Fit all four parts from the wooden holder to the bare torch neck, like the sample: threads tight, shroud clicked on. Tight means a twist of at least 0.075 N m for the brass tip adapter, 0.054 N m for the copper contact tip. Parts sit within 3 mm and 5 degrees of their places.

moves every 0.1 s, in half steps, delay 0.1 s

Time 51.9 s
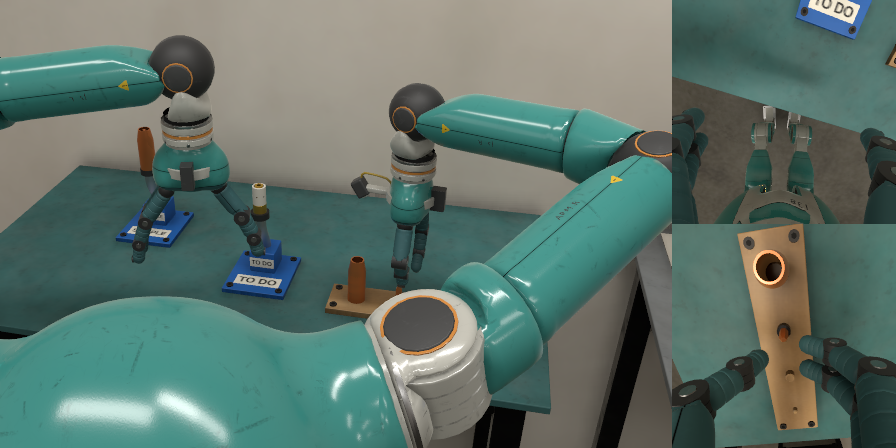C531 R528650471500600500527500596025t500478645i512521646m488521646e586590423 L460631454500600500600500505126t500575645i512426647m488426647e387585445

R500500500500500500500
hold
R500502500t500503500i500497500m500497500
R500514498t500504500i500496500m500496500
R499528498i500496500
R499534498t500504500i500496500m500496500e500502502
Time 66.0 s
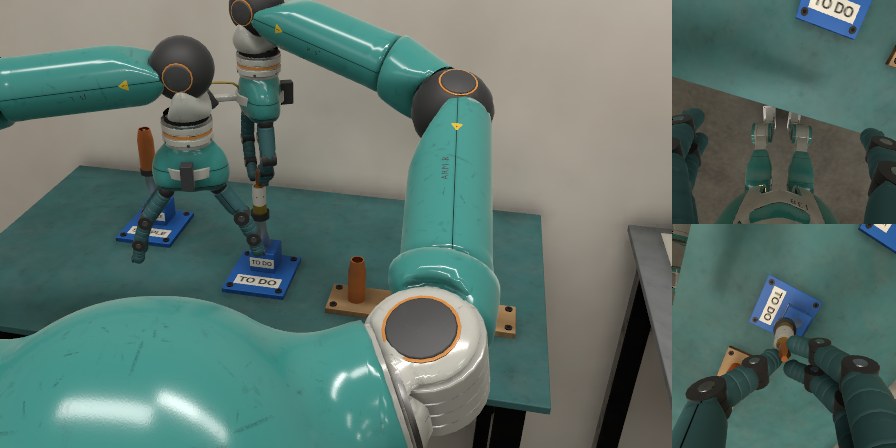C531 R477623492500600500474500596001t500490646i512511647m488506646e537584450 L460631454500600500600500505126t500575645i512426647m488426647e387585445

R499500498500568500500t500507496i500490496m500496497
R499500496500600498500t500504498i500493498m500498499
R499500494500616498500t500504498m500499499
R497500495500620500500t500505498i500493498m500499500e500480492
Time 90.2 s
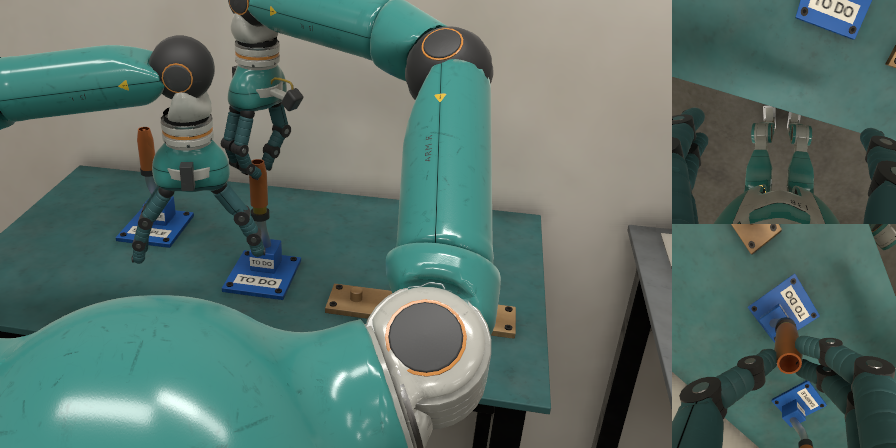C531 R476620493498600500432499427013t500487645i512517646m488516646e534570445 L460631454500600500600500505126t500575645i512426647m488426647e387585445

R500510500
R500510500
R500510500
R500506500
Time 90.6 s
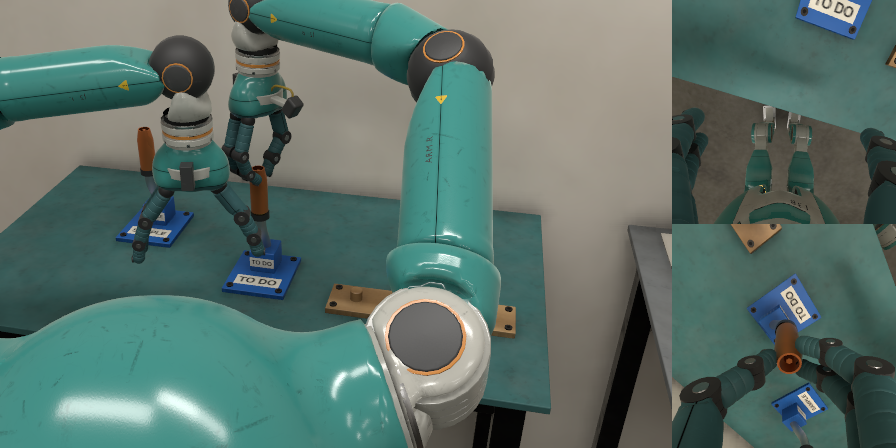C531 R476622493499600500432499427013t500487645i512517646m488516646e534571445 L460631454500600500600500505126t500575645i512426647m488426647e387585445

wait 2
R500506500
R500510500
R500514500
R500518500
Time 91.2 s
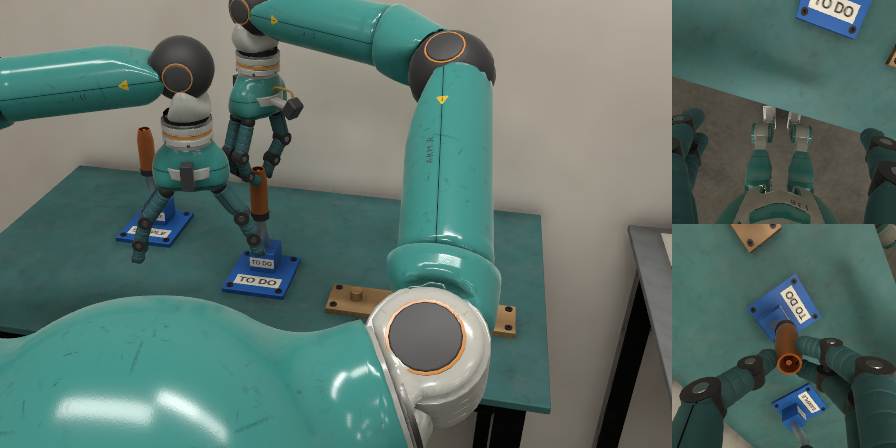C531 R476622493498600501432499427013t500487645i512517645m488516646e535571445 L460631453500600500600500505126t500575645i512426647m488426647e387585445

R500522500
R502526500
R500530500
R500534500t500516493i500490497m500489496
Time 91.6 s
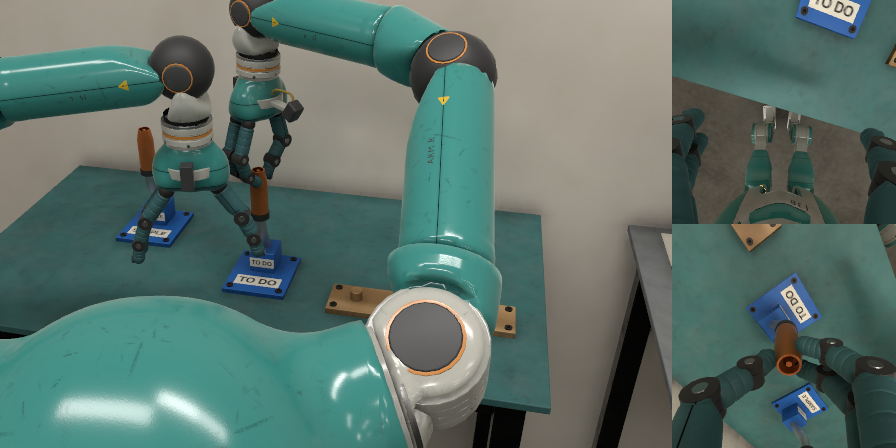C531 R476623493498600501432499427013t500486645i512517645m488516646e535571445 L460631453500600500600500505126t500575645i512426647m488426647e387585445

R500500502500500500500
R501500502498500500500
hold
hold
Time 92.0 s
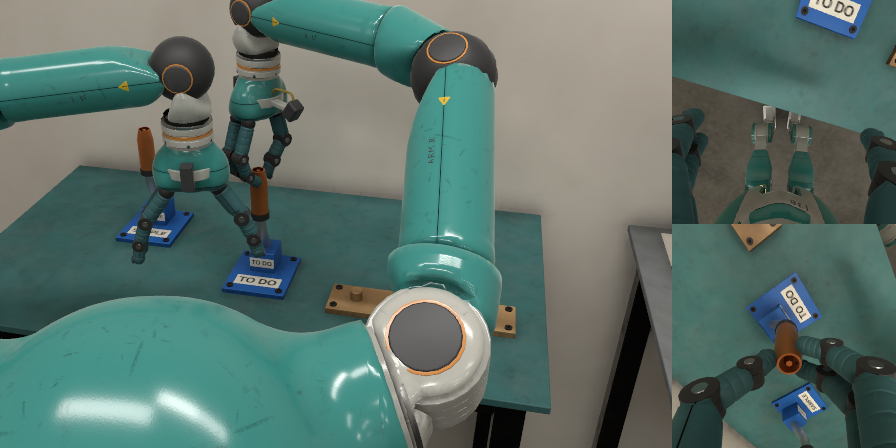C531 R476623493498600501432499427013t500486645i512518645m488516646e535572445 L460632454500600500600500505126t500575645i512426647m488426647e387585445

hold
hold
R500500500499500498500
R500496500
R500494500
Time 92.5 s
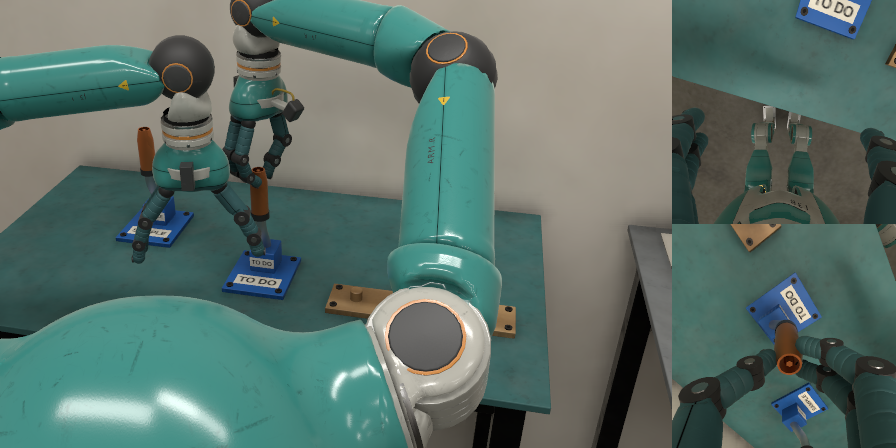C531 R476623493499600500432499427013t500486645i512518645m488516646e534572445 L460631454500600500600500505126t500575645i512426647m488426647e387585445

R500494500
R500494500
hold
Rt500514494i500488497m500487496
hold
Rt500511496i500491497m500490497
R500498500t500504499i500497499m500497499
R500500500t500499500i500501500m500501500
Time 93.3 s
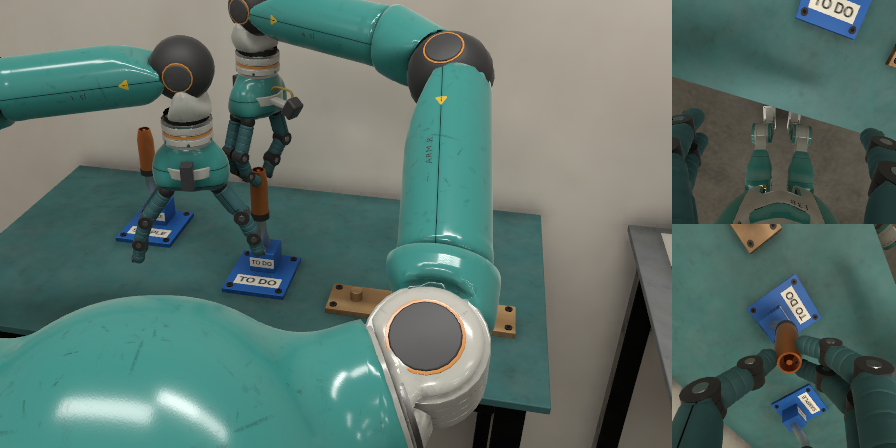C531 R476622493499600500432499427015t500485646i512518646m488517647e534571445 L460631454500600500600500505126t500575645i512426647m488426647e387585445

R500498500t500498499i500503499m500503499
R500494500t500497499i500504499m500504499
R500482500t500496499i500504499m500504499
R500468498t500486500i500512500m500512500
R502452490t500479500i500520501m500519500
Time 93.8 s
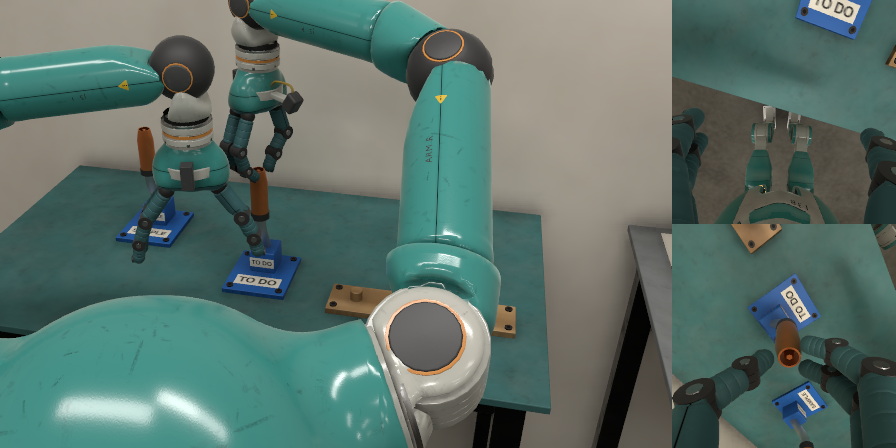C531 R476618493499600500432499427026t500480645i512524645m488522646e534570444 L460631454500600500600500505126t500575645i512426647m488426647e387585445

R508446477i500516501m500515500
R520460449t500488500i500508500m500510500
R531480423i500501500
R534492420
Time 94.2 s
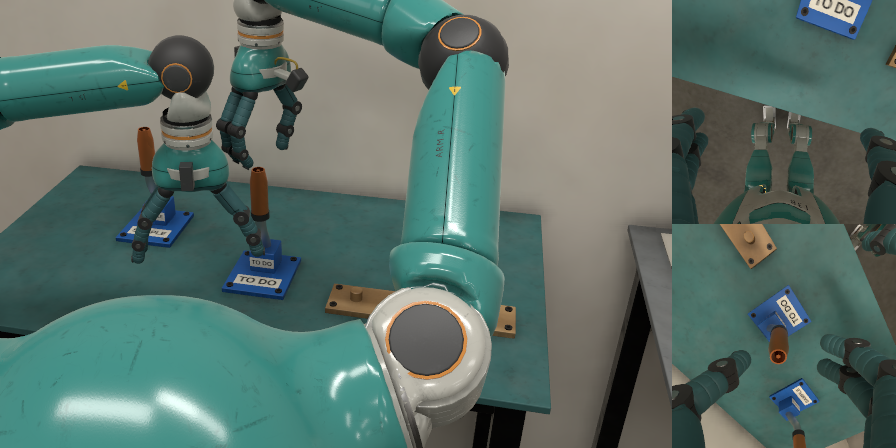C531 R480610483499600501432500427058t500462645i512538646m488537646e541565439 L460631454500600500600500505126t500575645i512426647m488426647e387585445

R529494429
R521496445
R513498462e527490480
R507500479
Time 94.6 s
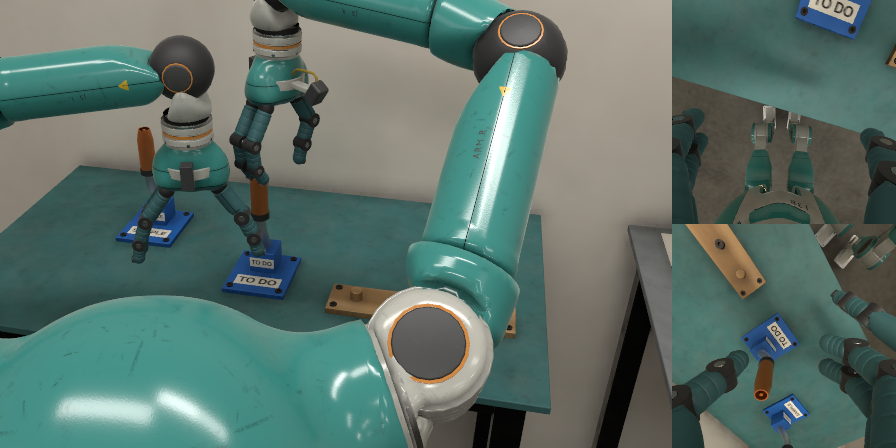C531 R485609470499600501432500427059t500461645i512537646m488538646e551562434 L460631454500600500600500505126t500575645i512426647m488426647e387585445

hold
hold
hold
hold
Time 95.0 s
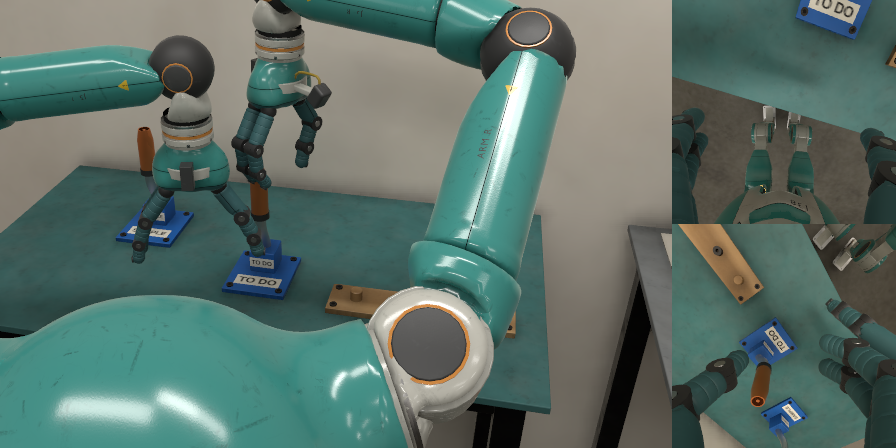C531 R485610470499600500432500427059t500461645i512537646m488538646e551562433 L460631454500600500600500505126t500575645i512426647m488426647e387585445

hold
hold
hold
hold
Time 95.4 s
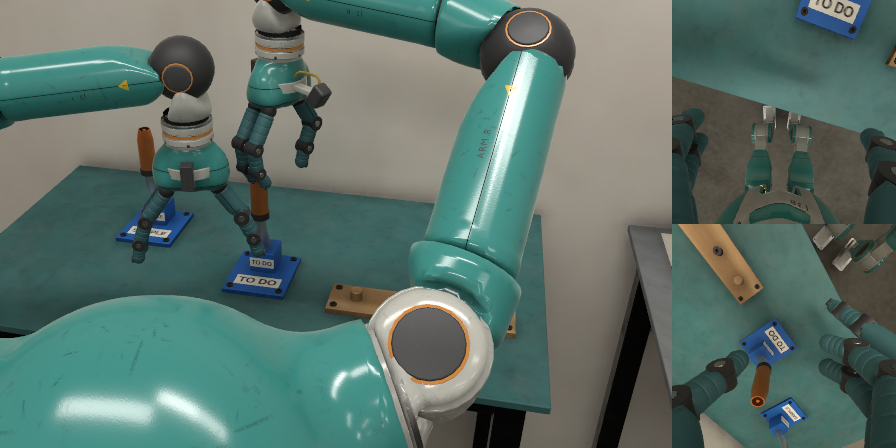C531 R485610470499600500432500427059t500461645i512537646m488538646e551562434 L460631454500600500600500505126t500575645i512426647m488426647e387585445

hold
hold
hold
hold
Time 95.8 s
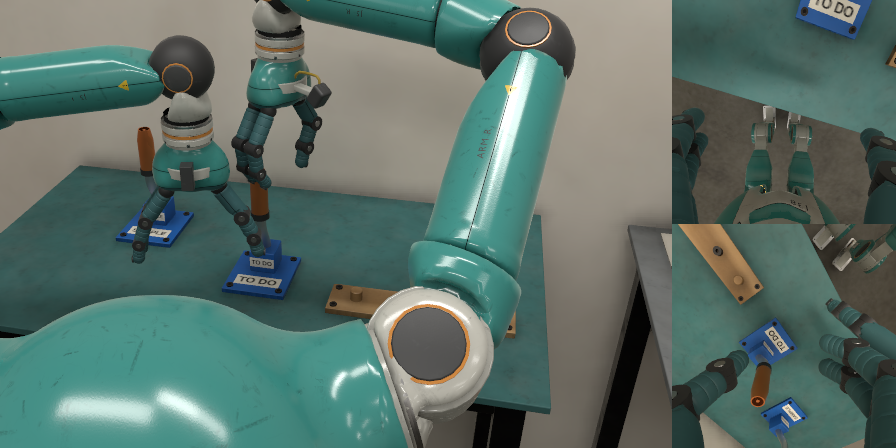C531 R485610470499600500432500427059t500461645i512537646m488538646e551562434 L460631454500600500600500505126t500575645i512426647m488426647e387585445

done
